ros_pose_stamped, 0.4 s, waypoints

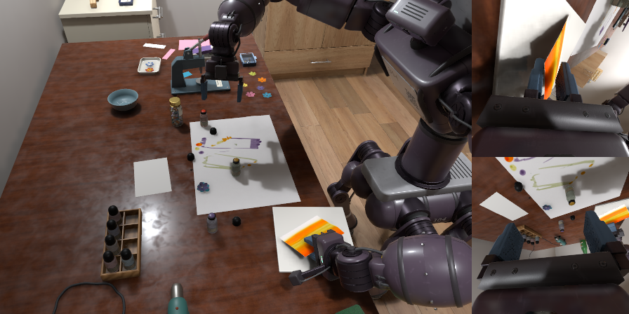R 778 -77 200, 9 38 -92, -96 27 1, 94. L 611 365 40, 14 -76 -63, 11 -62 77, 22. Camera 896 817 803, -13 -71 -69, -99 16 2
right_pose: {position: {x: 0.7775, y: -0.0767, z: 0.1997}, orientation: {x: -0.591, y: 0.782, z: 0.125, w: 0.154}}
right_gripper: {position: 0.0939}
left_pose: {position: {x: 0.6106, y: 0.3647, z: 0.0400}, orientation: {x: 0.900, y: 0.079, z: 0.042, w: 0.427}}
left_gripper: {position: 0.0217}

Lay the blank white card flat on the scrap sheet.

right_pose: {position: {x: 0.7775, y: -0.0769, z: 0.1996}, orientation: {x: -0.591, y: 0.782, z: 0.125, w: 0.153}}
left_pose: {position: {x: 0.6043, y: 0.3994, z: 0.0532}, orientation: {x: 0.905, y: 0.079, z: 0.041, w: 0.416}}
